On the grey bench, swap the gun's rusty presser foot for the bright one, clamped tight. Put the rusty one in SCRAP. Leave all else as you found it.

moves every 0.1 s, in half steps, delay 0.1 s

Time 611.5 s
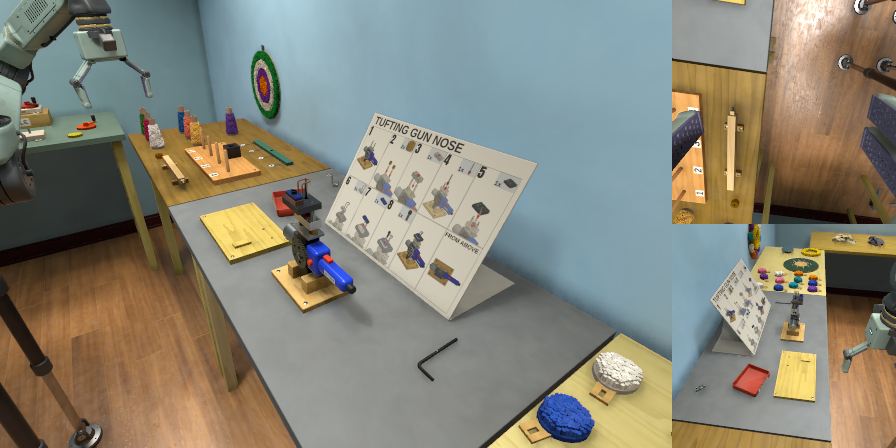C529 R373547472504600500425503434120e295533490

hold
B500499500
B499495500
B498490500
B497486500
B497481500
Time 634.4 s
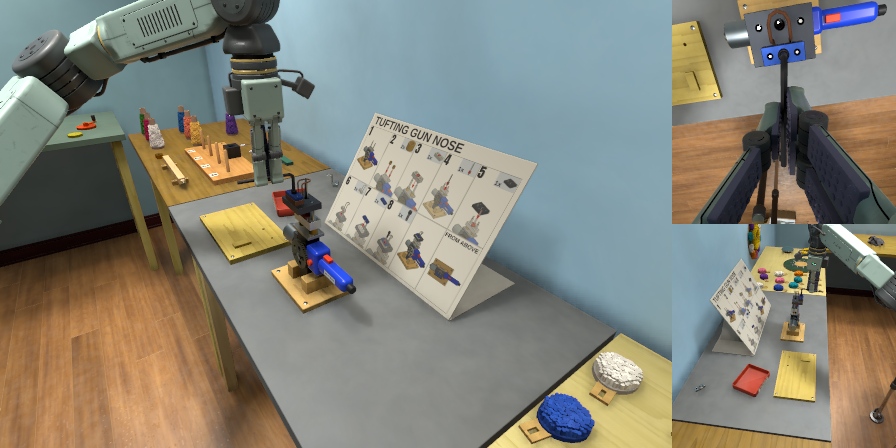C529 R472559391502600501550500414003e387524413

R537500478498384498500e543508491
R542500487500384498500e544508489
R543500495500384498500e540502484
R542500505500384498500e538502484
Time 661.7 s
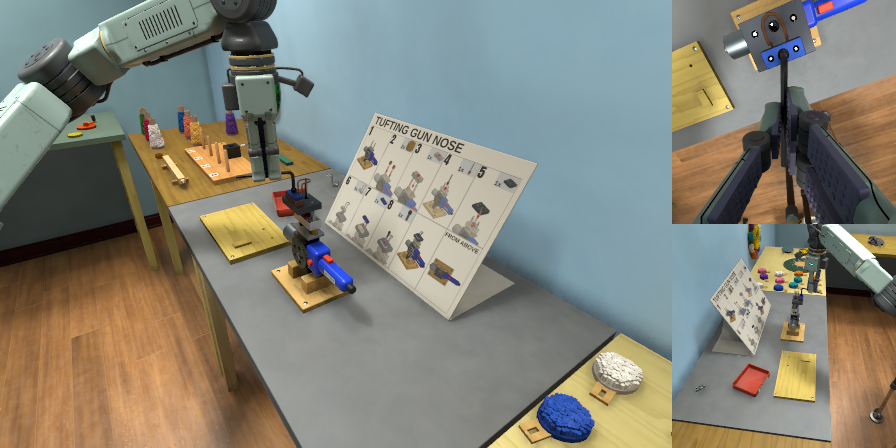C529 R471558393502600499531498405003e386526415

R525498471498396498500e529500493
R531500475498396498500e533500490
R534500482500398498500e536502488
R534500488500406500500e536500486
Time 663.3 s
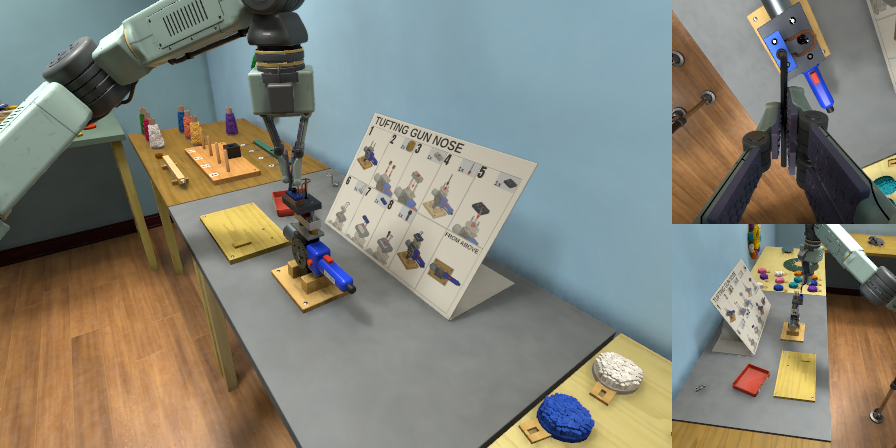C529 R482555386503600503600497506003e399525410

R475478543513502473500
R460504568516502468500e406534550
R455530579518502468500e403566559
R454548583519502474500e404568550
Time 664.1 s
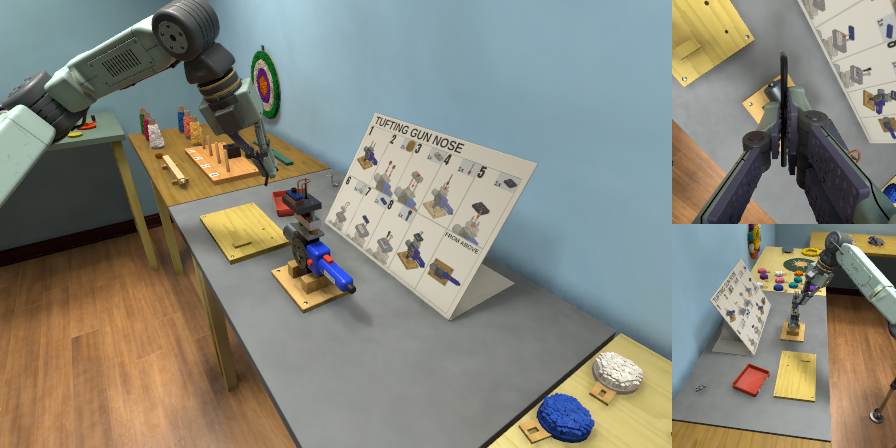C529 R466565413532592524595468498003e367539424

R460570570507500507500e443524504
R463574564501502510500
R463580562494502515500
R467586557487502523500
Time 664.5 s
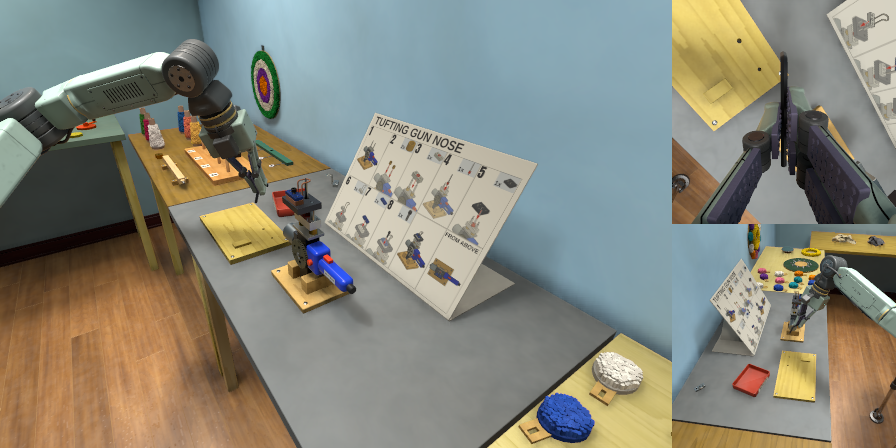C529 R457581428527593525596473496003e355547425

R473588547481502526500
R485584526477502528500
R497580512475502525500
R504558500484500516500
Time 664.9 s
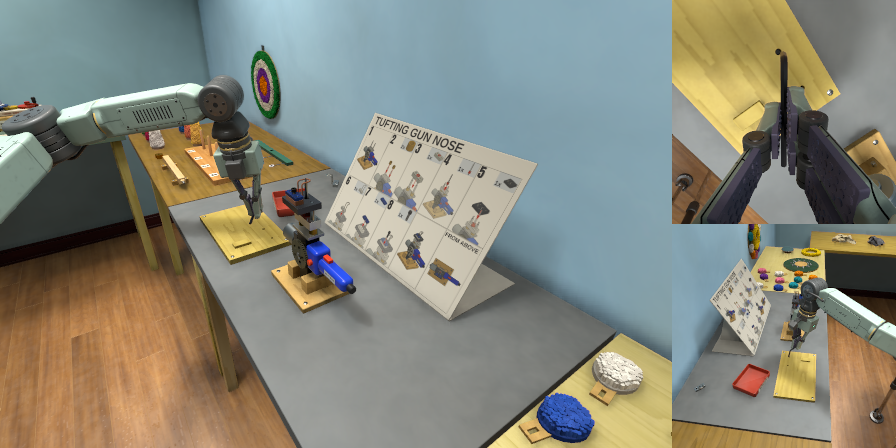C529 R452600436508599510600492497003e357554427

R504536496493500507500
R502516496498500504500
hold
hold
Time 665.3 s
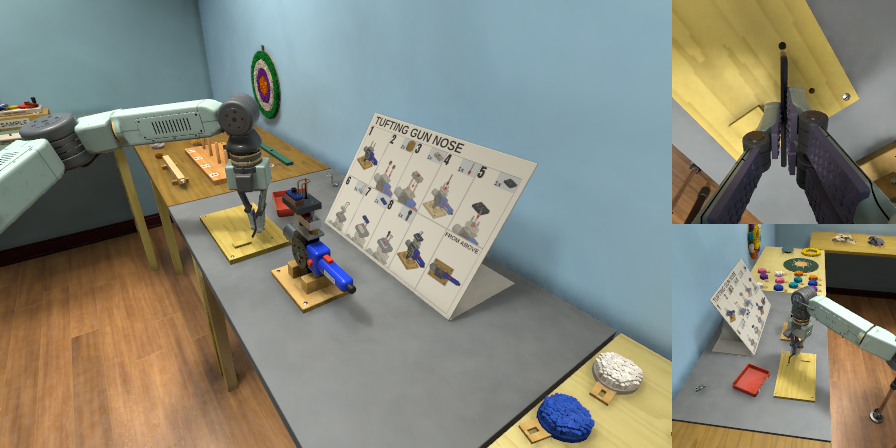C529 R453607436502600504600498497003e362558428

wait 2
R500500502
R499504506
R499506508
R499508508
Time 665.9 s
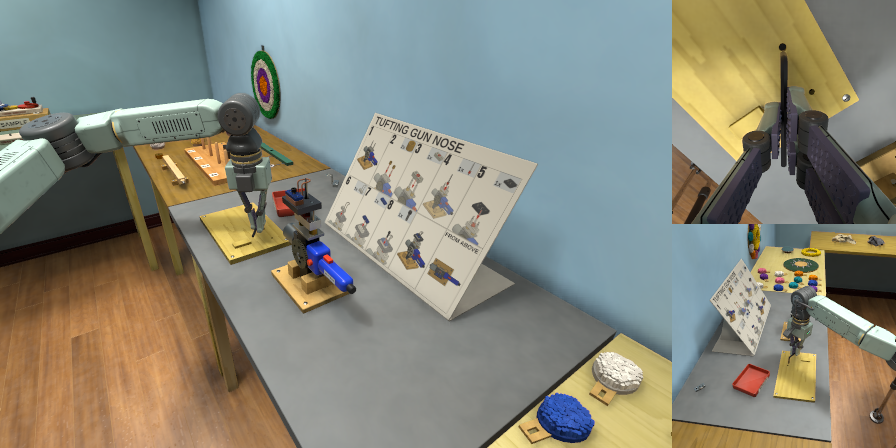C529 R453607436502600504600498497003e362558428

R500508504
R500510502
R500512500
R500512500
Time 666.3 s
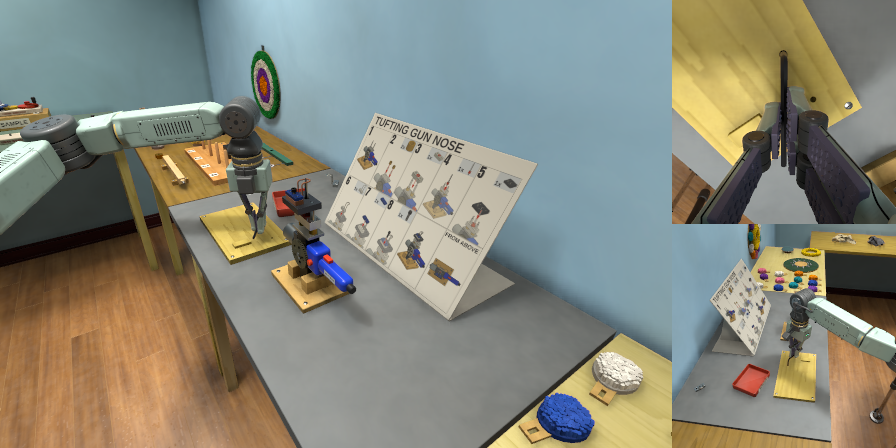C529 R453609438502600504600498497003e362559429

R500510498
R500510500
R500508500
hold
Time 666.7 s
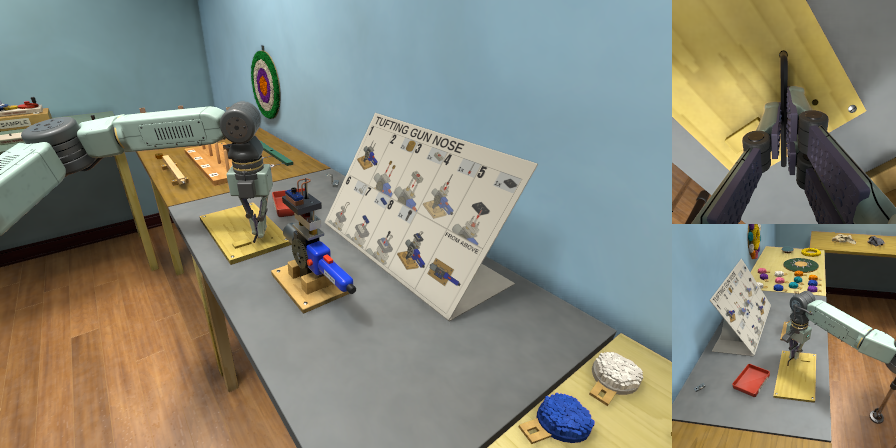C529 R453611437502600504600498497003e362560429

hold
hold
R500500500500500500510
hold
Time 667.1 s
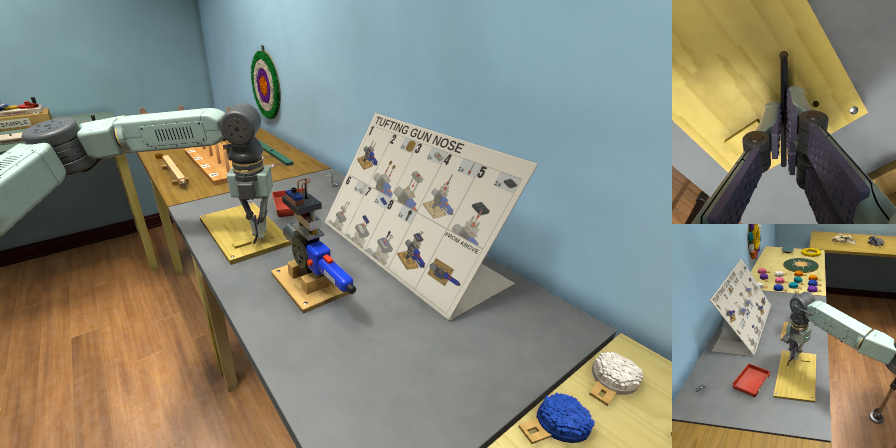C529 R453612437502600504600498497004e362560429

hold
hold
hold
hold
R500486500500500500534
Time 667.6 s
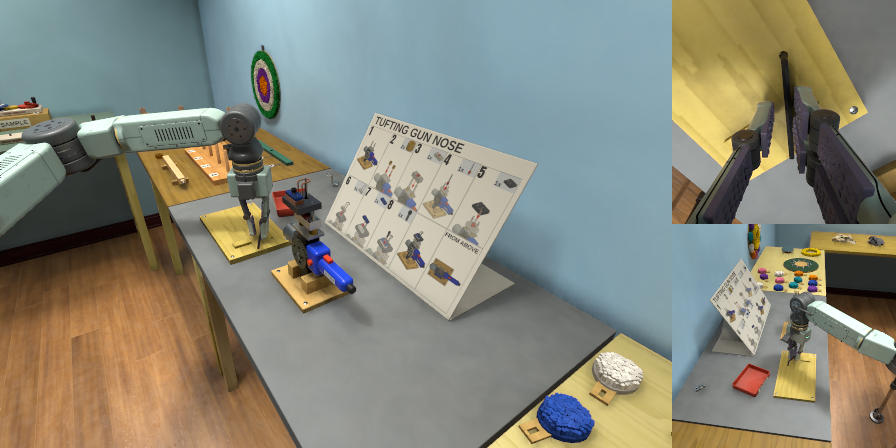C529 R453612437502600504600498497016e362560429

R500470498502502498500
R505450492511510491500
R510432487520518484500
R517416478524524481500e477468491
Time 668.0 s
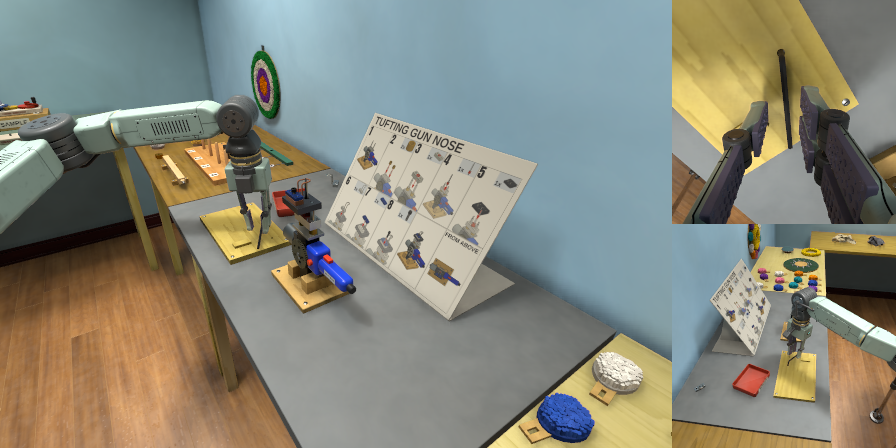C529 R454606437505600507600495494030e361557428

R521408470527526479500e481470492
R526402463526528481500
R531402459522530484500
R531408457515528492500
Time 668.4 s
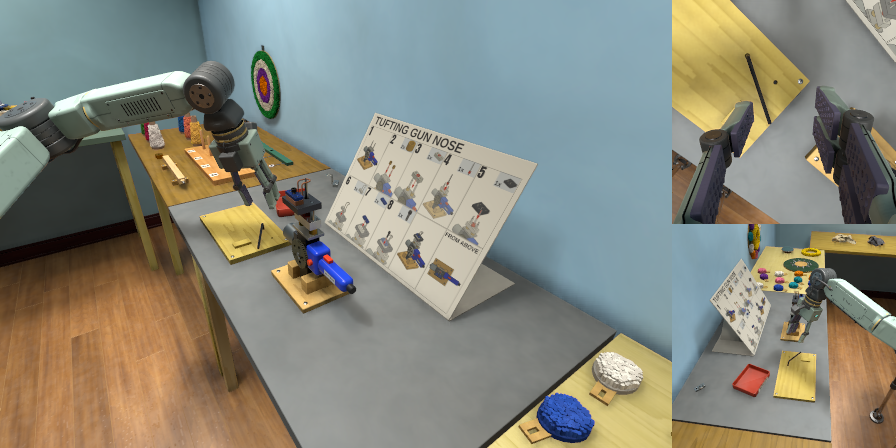C529 R458586431523594524595484473050e357550426

R531408455510528497500
R534408451508530503500
R536412450506528505500
R538414446504528504500
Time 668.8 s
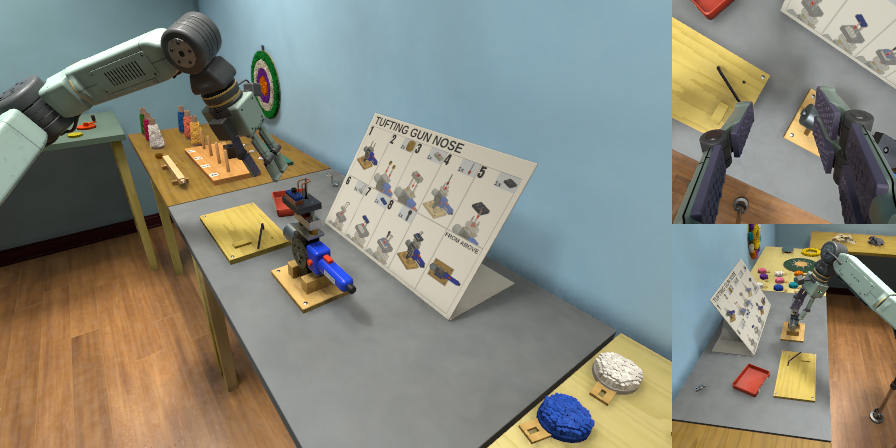C529 R465566421531591526586485452050e362540424

R539420444501528506500
R543428436497528512500
R546448433492528517500
R544496434489530527500e593490476
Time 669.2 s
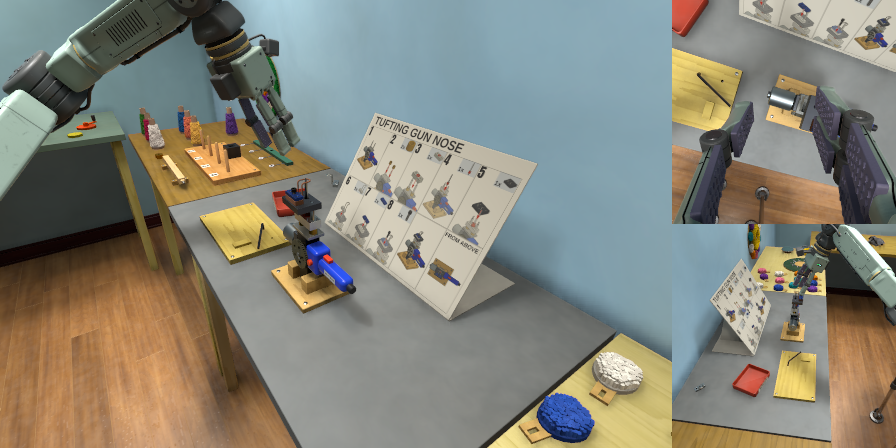C529 R473549409531593520575489435050e376530419

R537546444486528533500
R522574464484526534500
R508578483484522532500
R500566496489514523500
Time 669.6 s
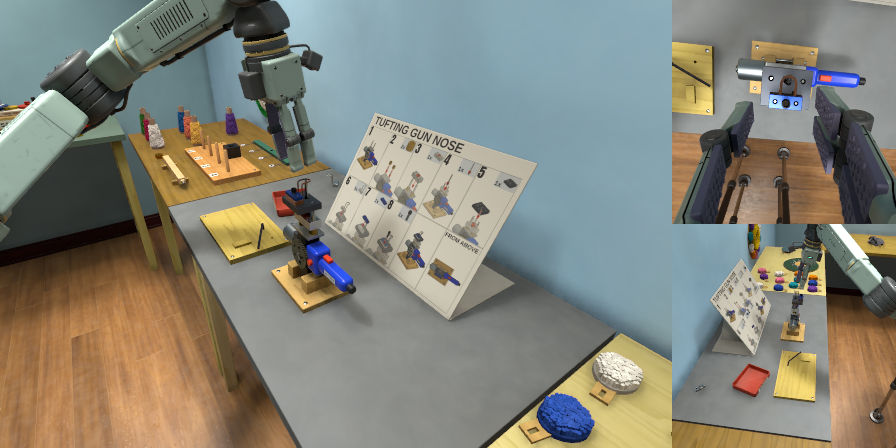C529 R481555397511599506561498421050e394531415

R500554500495508511500
R500542500498504504500
R500532500500500502480
R500518500
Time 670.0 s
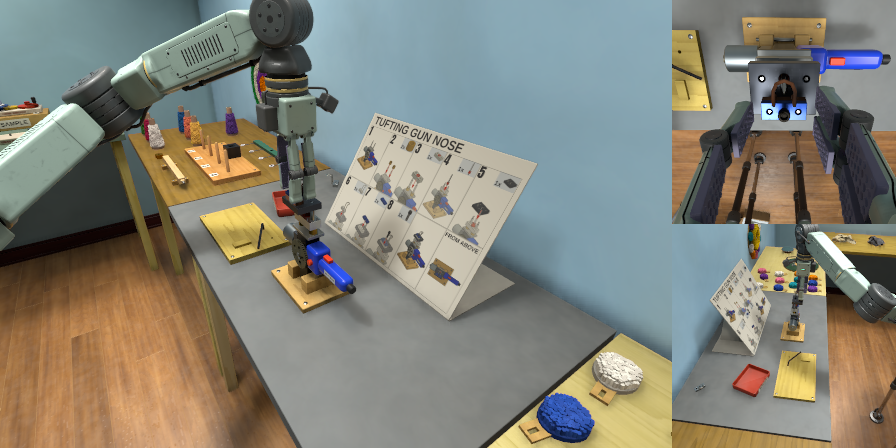C529 R481567396500600500555500416050e399537417

hold
hold
hold
hold
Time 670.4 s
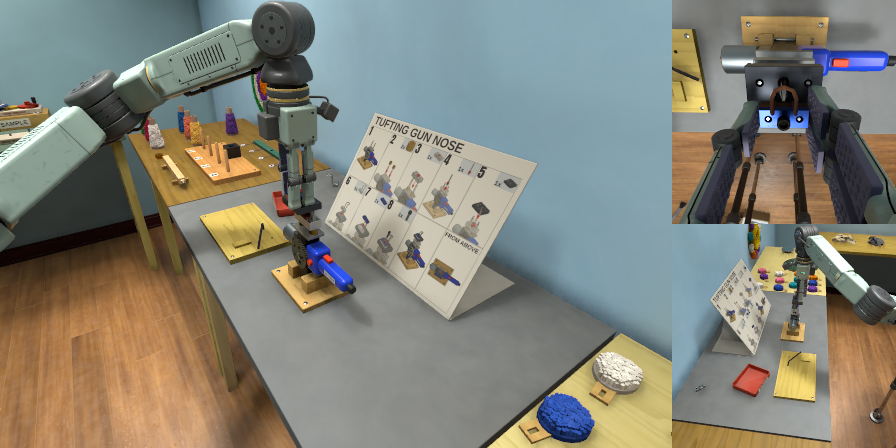C529 R481569396500600500555500417037e399538417

hold
hold
hold
R500494500
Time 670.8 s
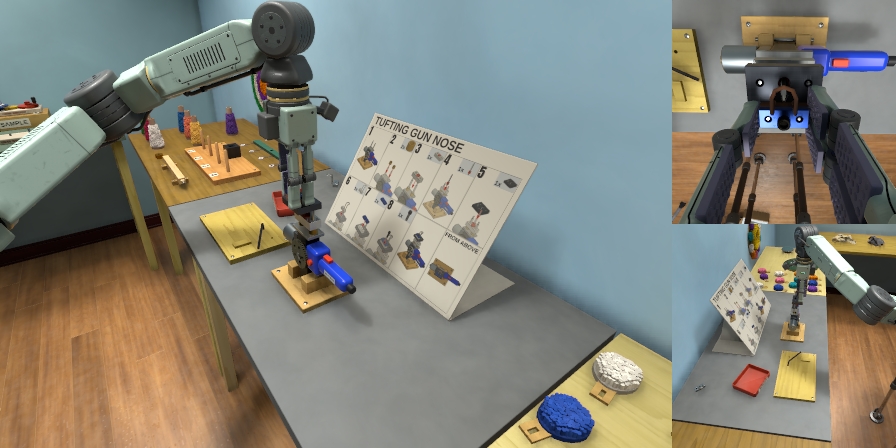C529 R481569396500600500555500417037e398538417

R500490500
R500492500
hold
hold
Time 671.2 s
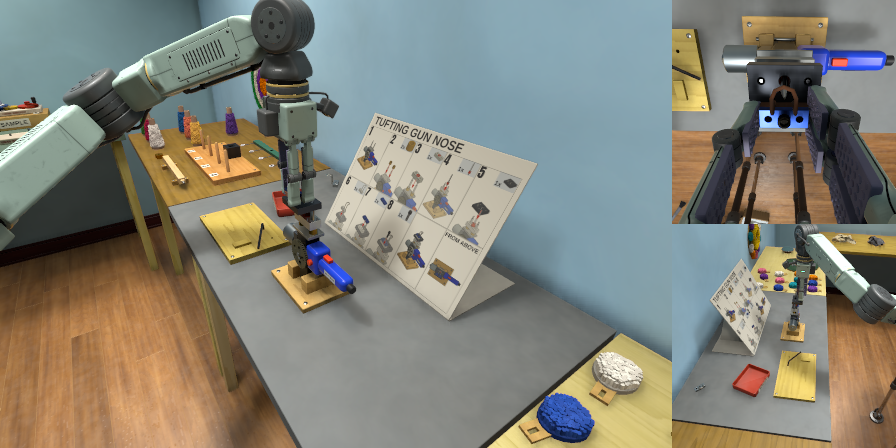C529 R481568396500600500555500417037e399537417

R500492500
R500482500
R500470500
R500460500
R500452500
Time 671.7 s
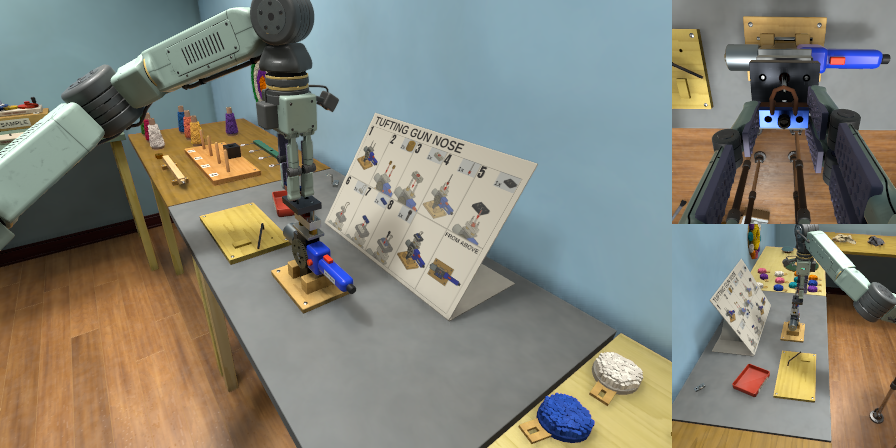C529 R481564396500600500556500417037e399536416

R500448498
R500458498
R500474500
R500488502
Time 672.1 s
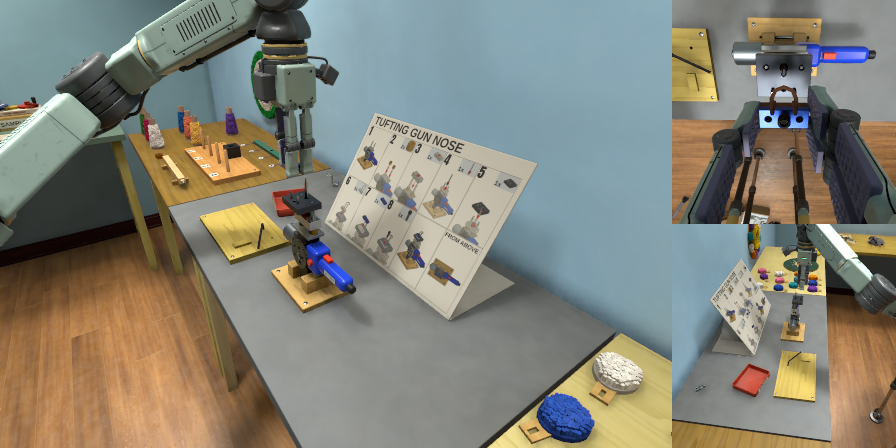C529 R481554396500600500555500417037e401531412

hold
hold
hold
B503502500
B511506500
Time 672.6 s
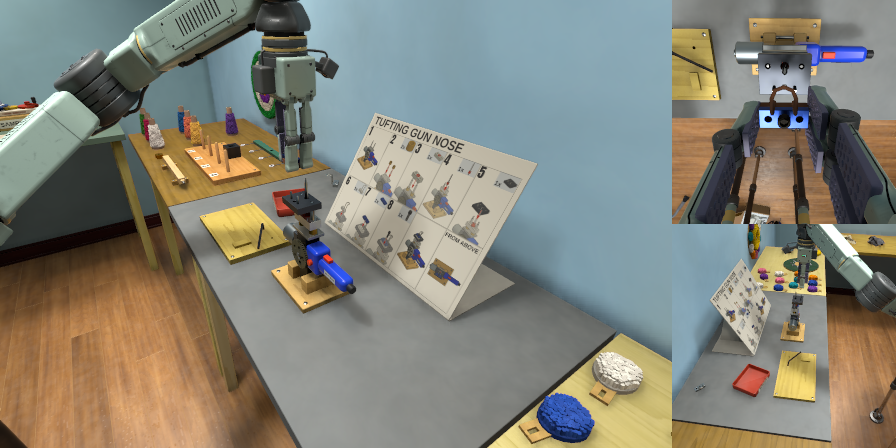C529 R481553396500600500555500417037e401530412

B524512500
B536517500
R502504502498500500500 B546522500
B552526500
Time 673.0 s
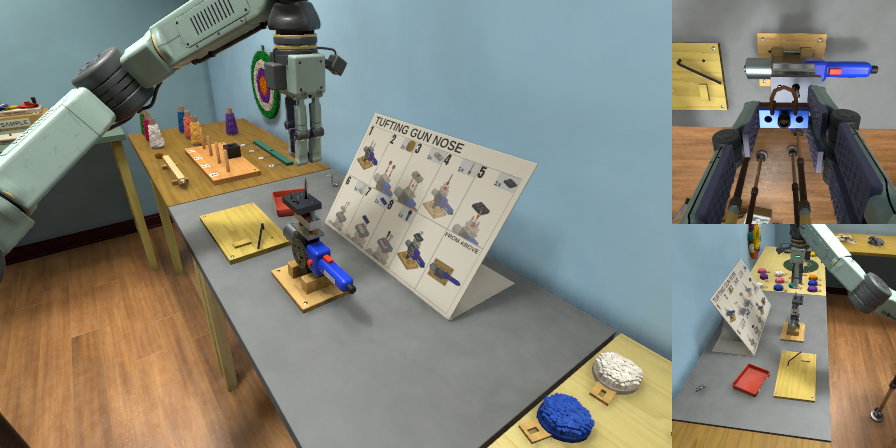C529 R485553405500600501555501417037e405530421

B555528500
R500500502 B555527500
B553526500
B547523500
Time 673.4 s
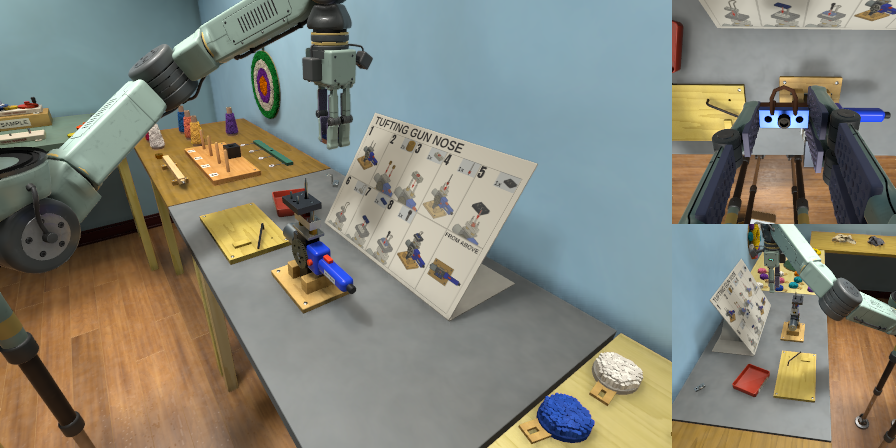C529 R498553427500600500555500417037e418530443

B539519500
B528514500
B515508500
hold
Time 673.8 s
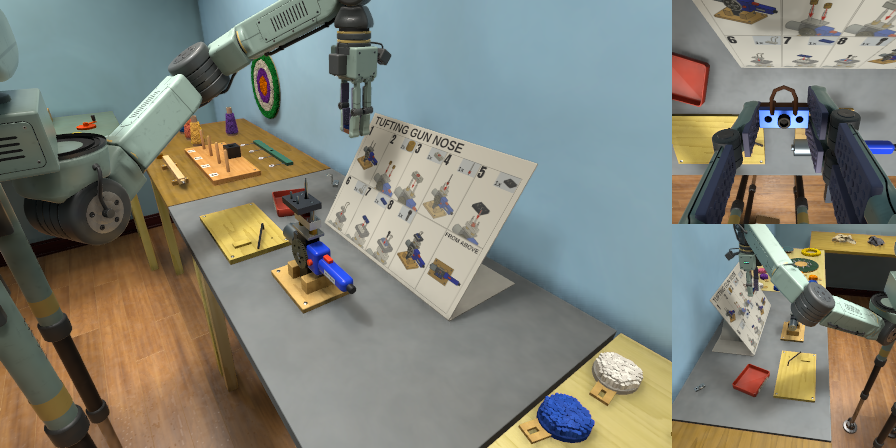C529 R508553445500600499555500417037e427530460

hold
R500498498
hold
hold
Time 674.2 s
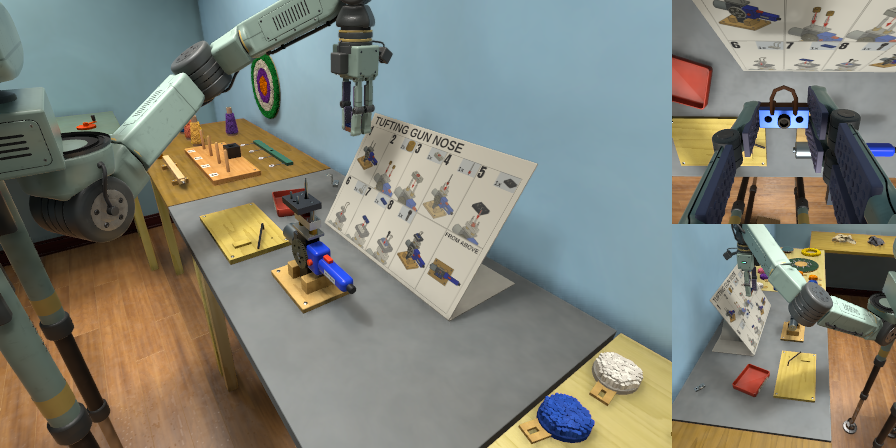C529 R508553445500600500555500417037e428530461

hold
R495500506502496496500
R488504513505490491500
R479508524508482483500
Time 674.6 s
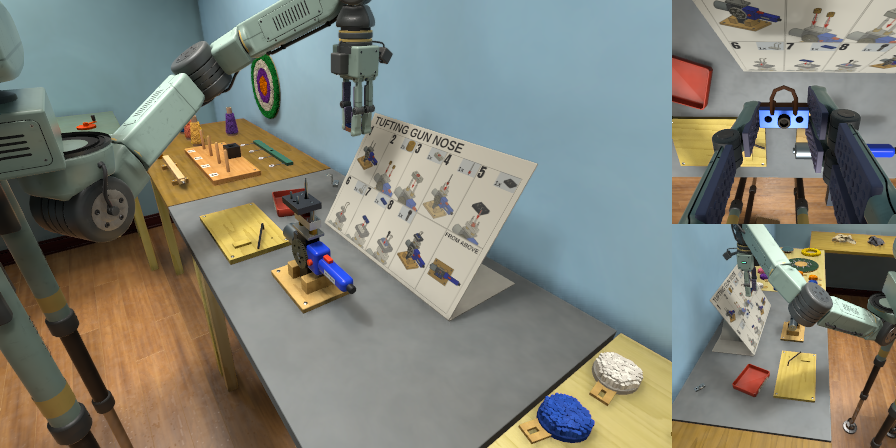C529 R508553446501600501556500417037e427530462

R470516537511474477500
R456528551514464469500
R447538560514454463500
R440548566510448465500
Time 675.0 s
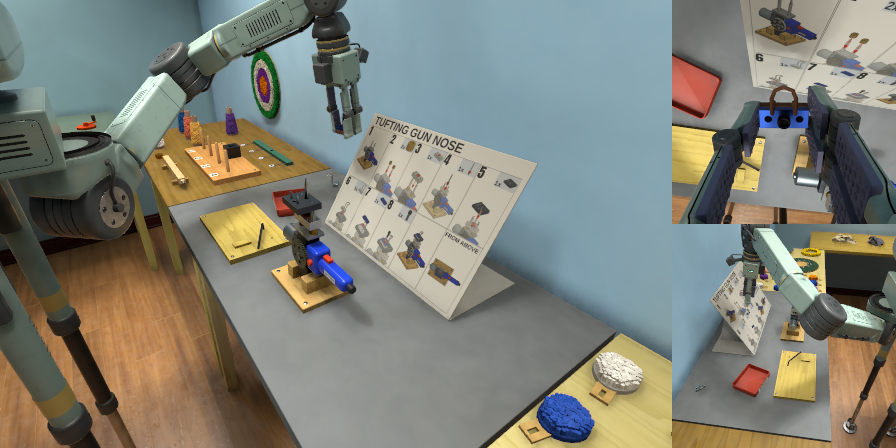C529 R501557453517598511571496430037e410531468

R438556567505444470500e387538519
R440562568498444480500
R440566566493444487500
R440572564489444491500
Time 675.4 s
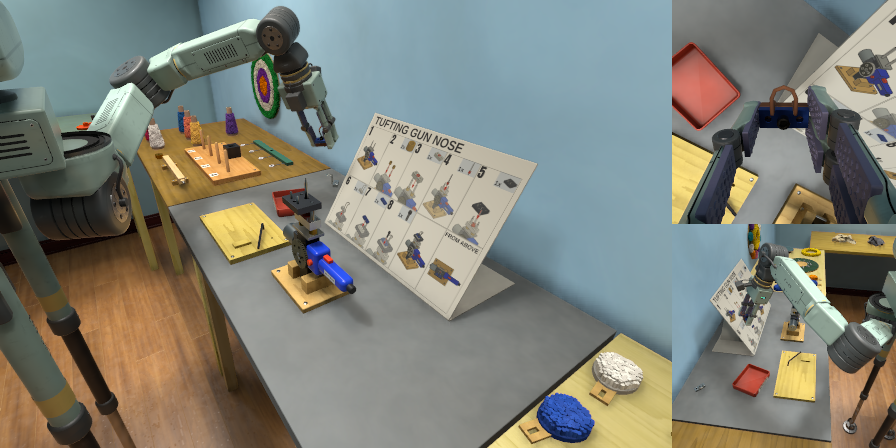C529 R488568468531592525590480462037e386539472

R443576560487444492500
R445578556480444500500
R450580551473446505500
R455584545466446512500
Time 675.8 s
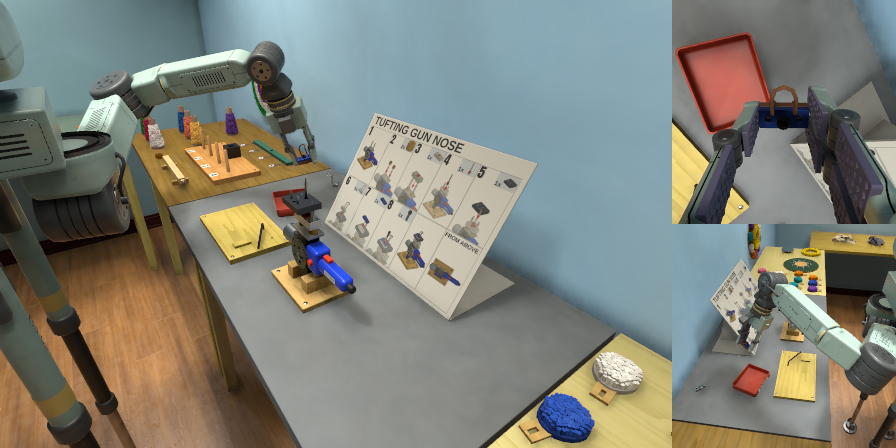C529 R476585481524593527596474505037e373546472

R462582536464450518500
R475568521467460520500
R485556512474468517500
R493540505485480512500e521520508
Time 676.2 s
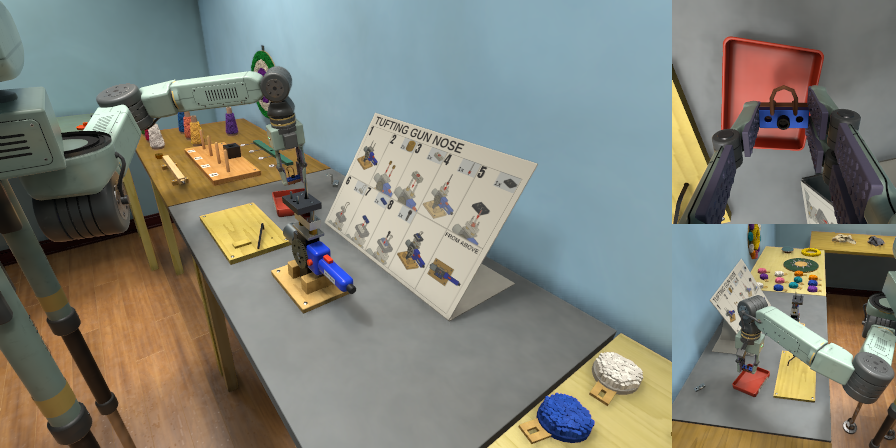C529 R468602488506599508590491544037e375552475

R498526502491490505500e509518505
R500514498e504510502
R500502500500500500500e500502500
hold
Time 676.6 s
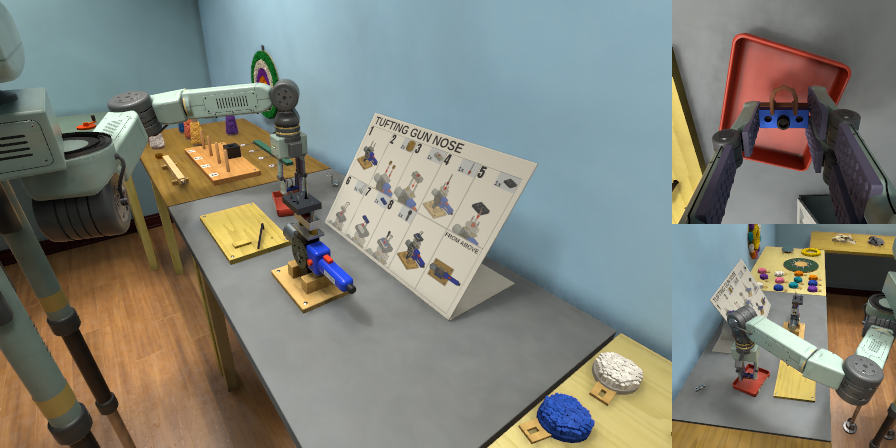C529 R467608489500600500585500553037e378556476

hold
R501506490
R502514478
R502526478
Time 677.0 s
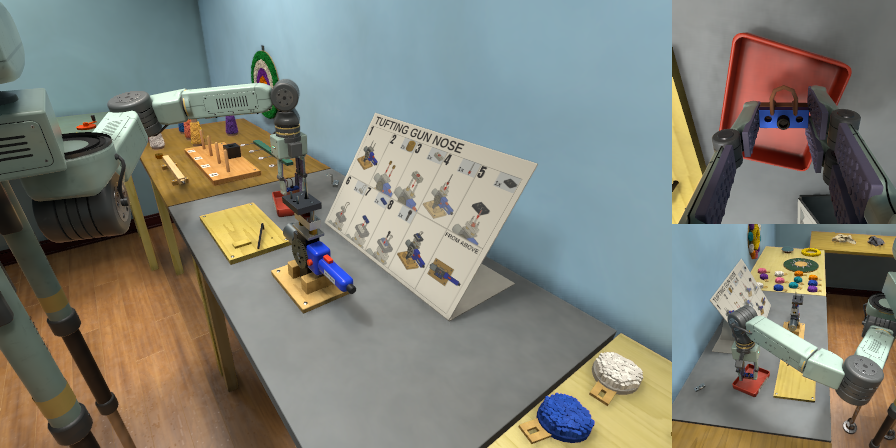C529 R467609488500600500585500553037e378556476

R502534486
R501532492
R500522496
R500510500
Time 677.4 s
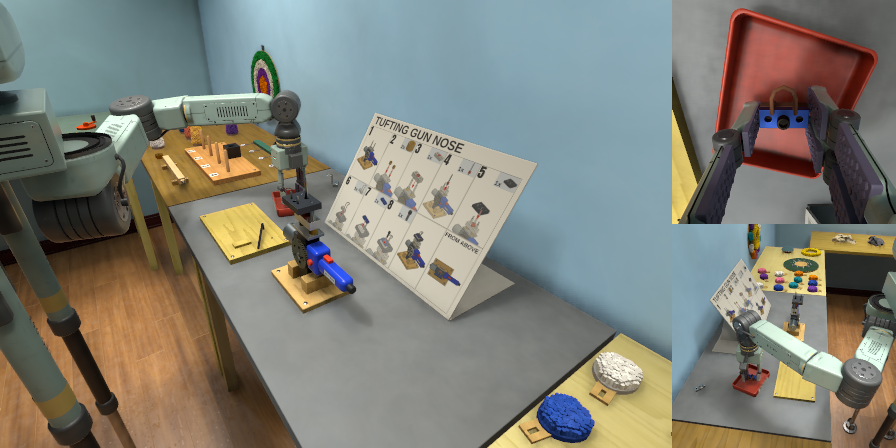C529 R468615485500600500585500552037e378559476

hold
hold
hold
R500500500500500500510
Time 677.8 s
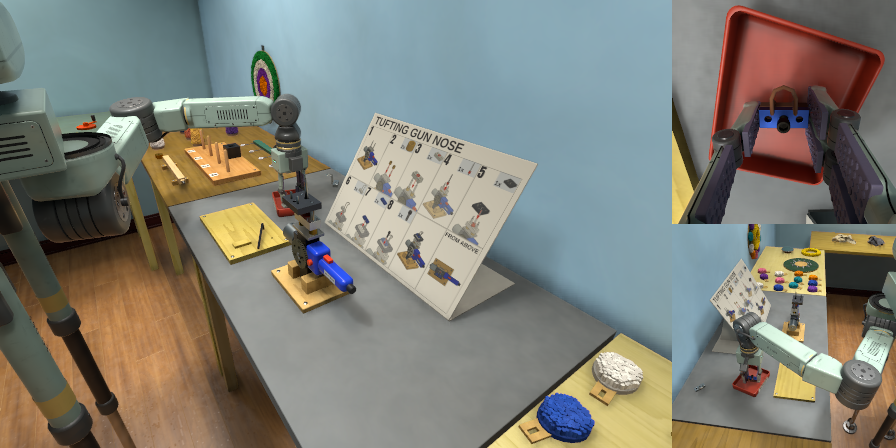C529 R468616485500600500585500553037e378559476

R500500500500500500506
hold
hold
R500498500
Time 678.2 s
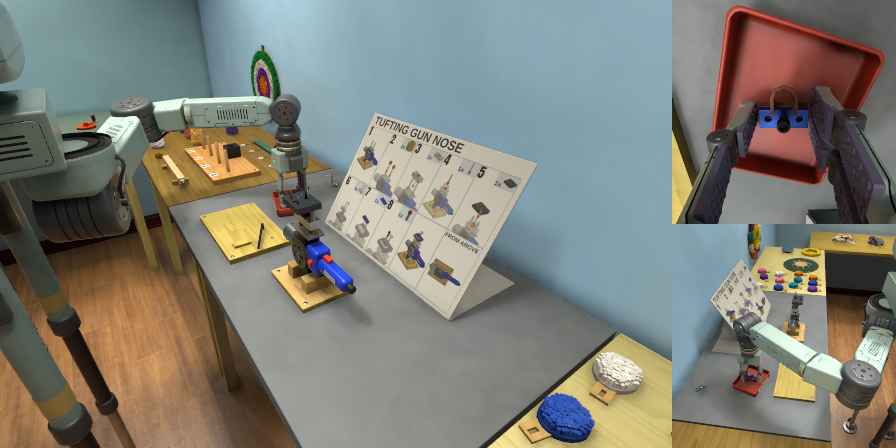C529 R468616485500600500585500553043e378559476

R500494500
R500490500
R500490500
R500492500
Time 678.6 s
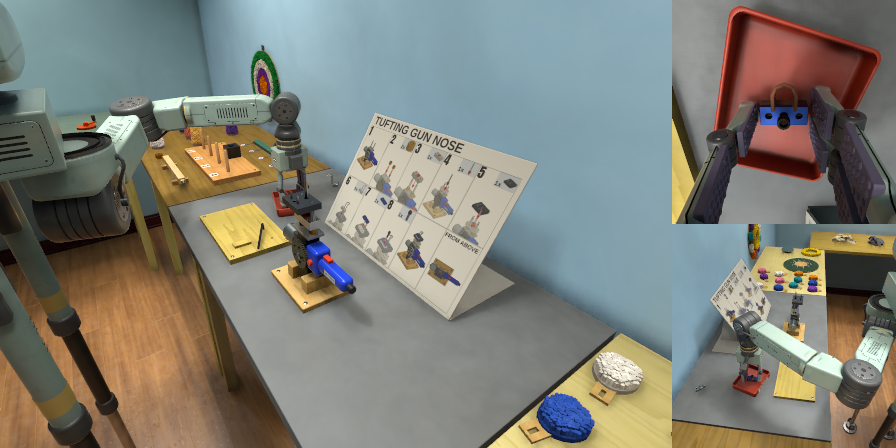C529 R468615485500600500585500553043e378559476

hold
hold
R500500500500500500487
hold
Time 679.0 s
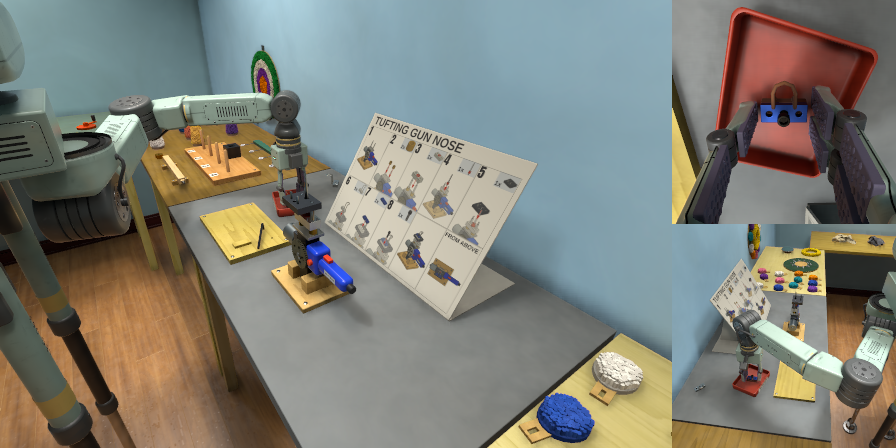C529 R468614485500600500585500553043e378558476

hold
hold
hold
R500500500500500500492
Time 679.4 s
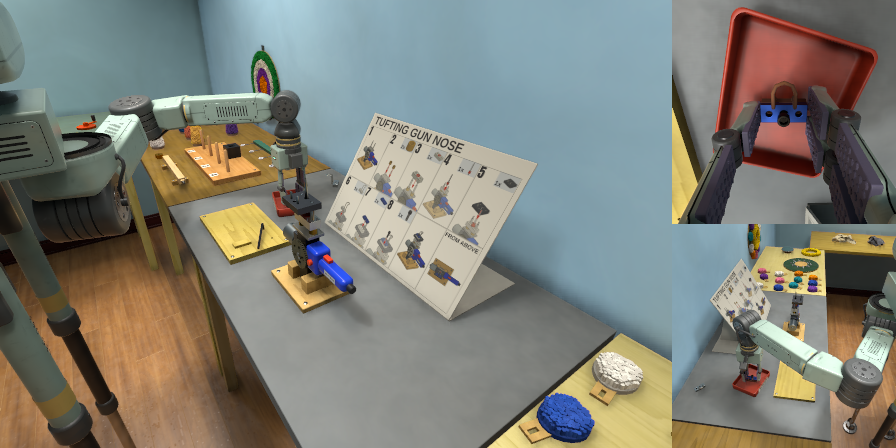C529 R468614485500600500585500553037e378558476

hold
hold
R500488500
R500474500
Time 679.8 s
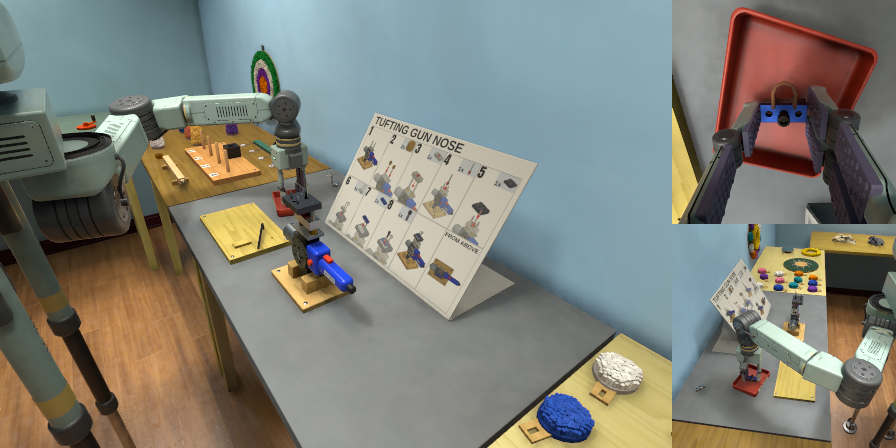C529 R468614485500600500585500553037e378558476

R498462496502498498500
R497460494504494496500
R498456498513484489500
R507452507520476482500
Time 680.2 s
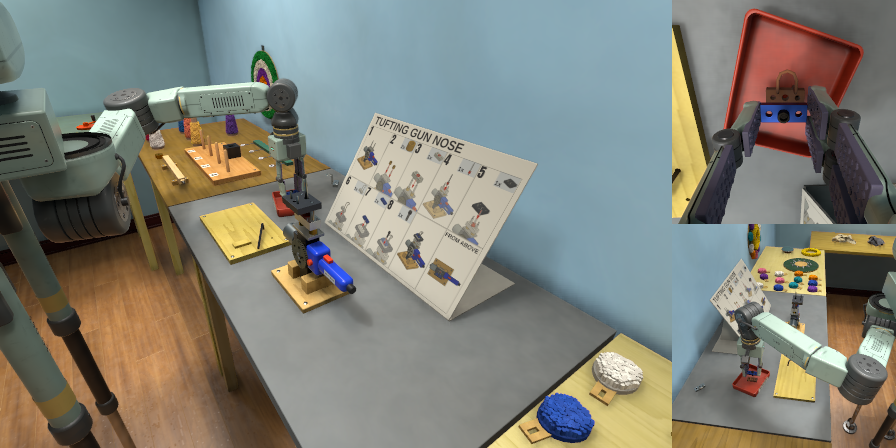C529 R467606484503600503583496555037e377554475

R530458538523466476500e489486495
R553468566521458472500
R565484582511456477500
R567494584502456482500
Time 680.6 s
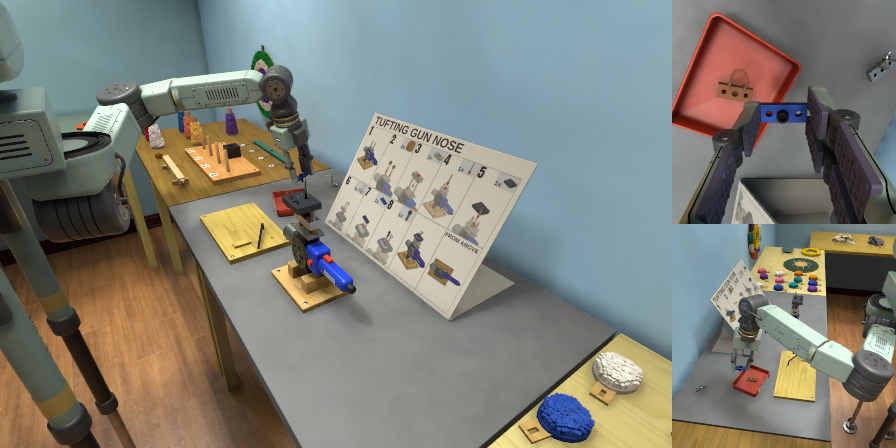C529 R475598494516596521563474573037e375551474

R569504588495454487500
R567512586491454493500
R560518575482458502500
R553522566475462509500
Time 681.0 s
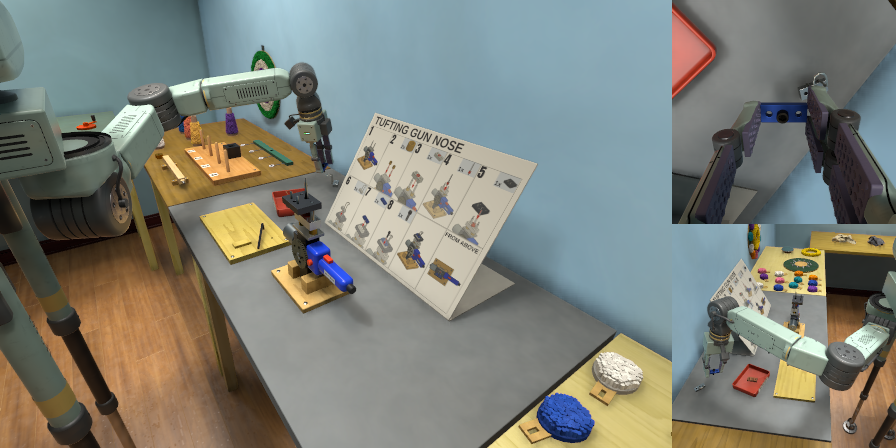C529 R489599512515597520533476591037e391552477

R544524555472468515500
R533524542476476515500
R523524529480482514500
R513528513489490509500
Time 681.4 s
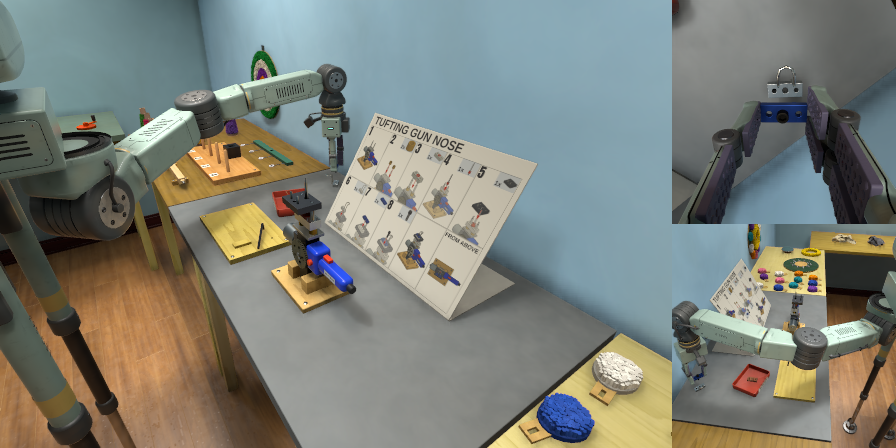C529 R498603523503600503514497599037e417555474

R504526504498496504500
R500514502
R500504500
hold
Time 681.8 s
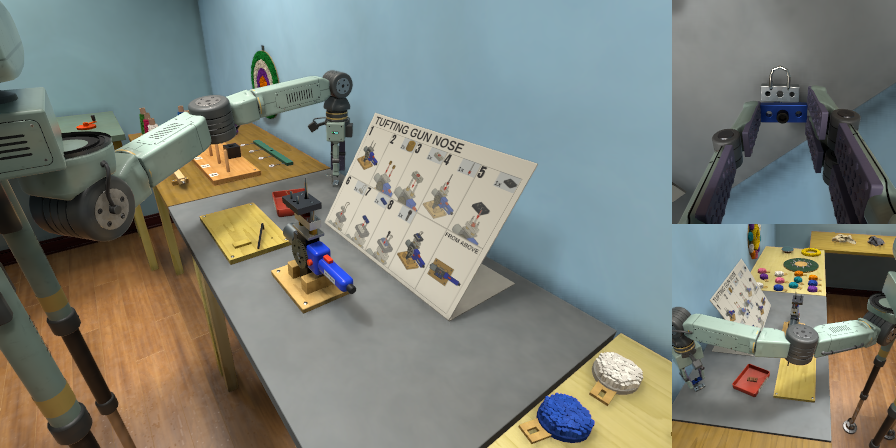C529 R499607524500600500510500599037e425558472

hold
hold
R494506497500502502500
R491512495500504502500
R492520497
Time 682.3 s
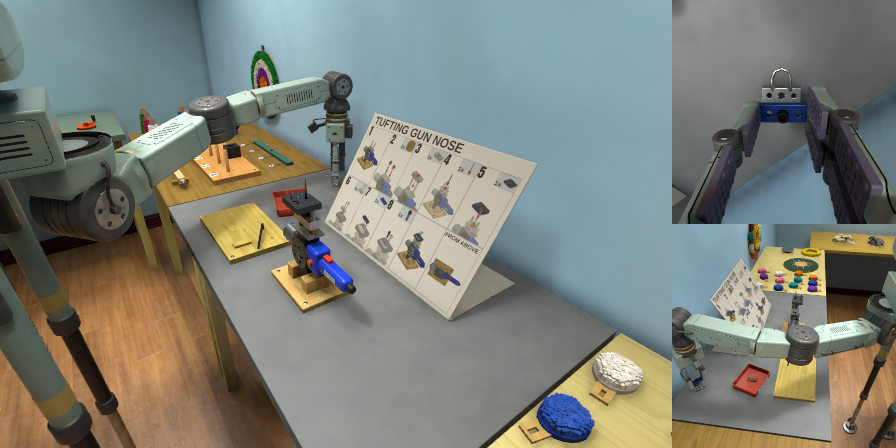C529 R498608524499600500512500599037e425558472

R498522500
R502522500
R502518500
R500514498
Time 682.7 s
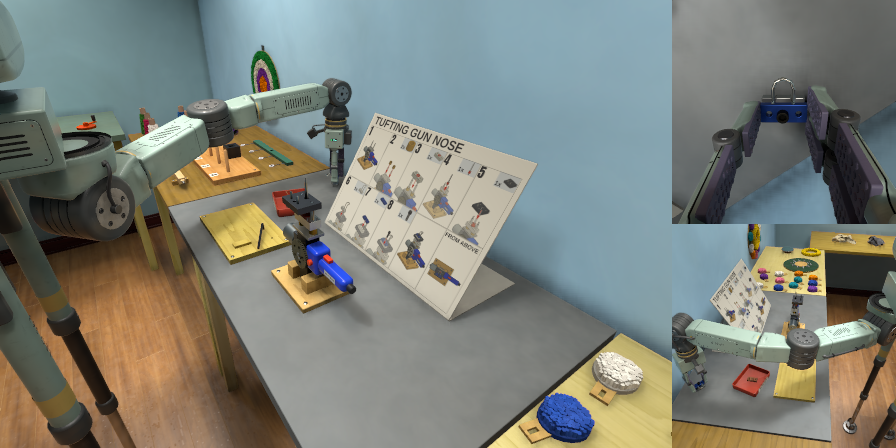C529 R498613524499600500512500599037e423560473

R498514498
hold
hold
hold
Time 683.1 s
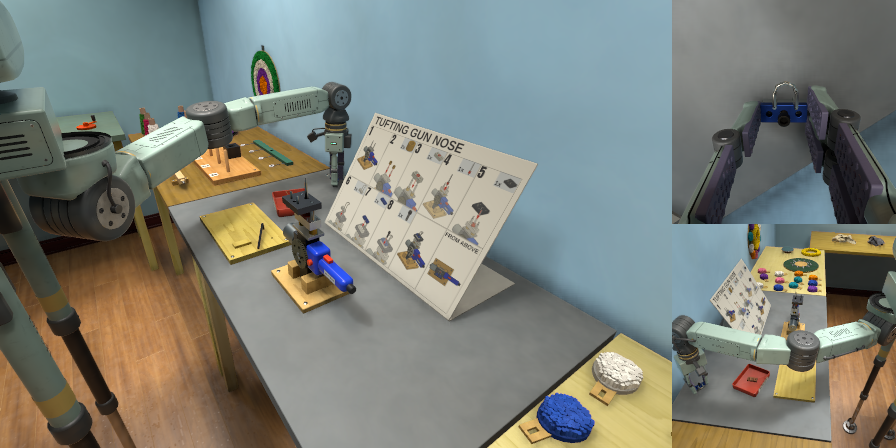C529 R497615523499600500512500599037e422561474

R500500502500500500510
R500500502500500500508
hold
hold
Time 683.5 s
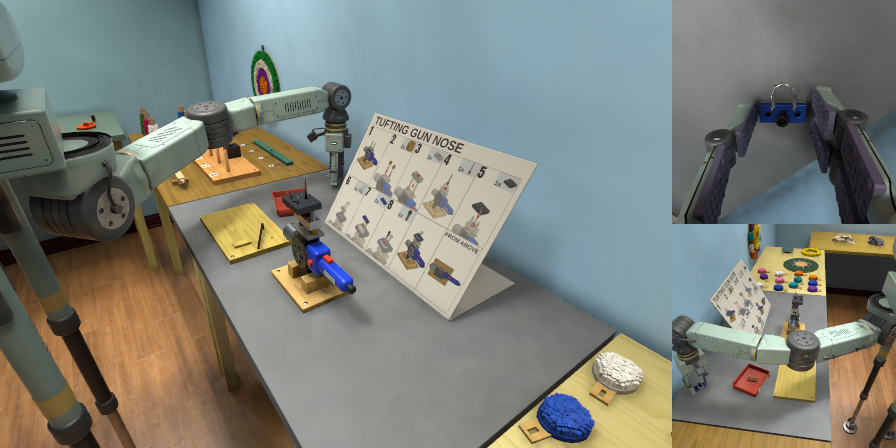C529 R497615524499600500512500599045e423561474

R500502498
R500508500
R500510500
R500510500
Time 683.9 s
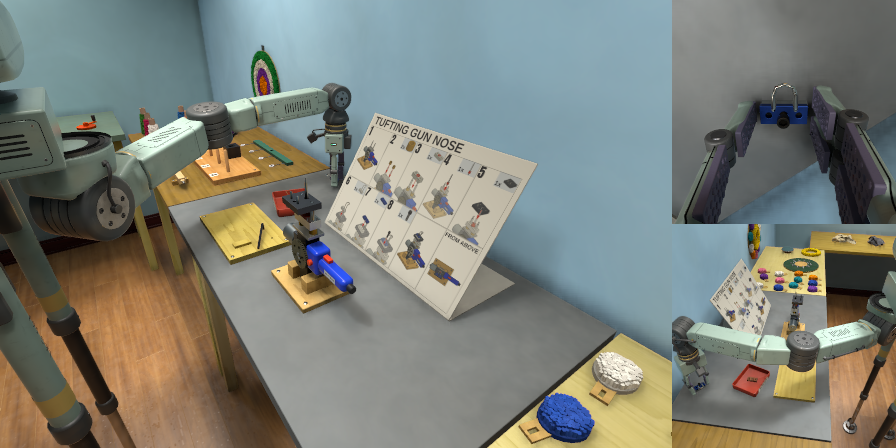C529 R497616523499600500512500599045e423561474

R500508500
hold
hold
R500498500500500500485
hold
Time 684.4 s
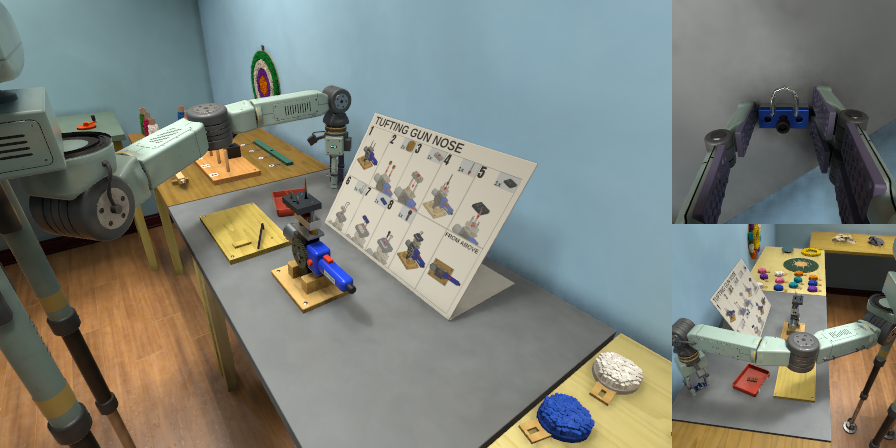C529 R497617523499600500512500599045e422562474

hold
hold
hold
hold
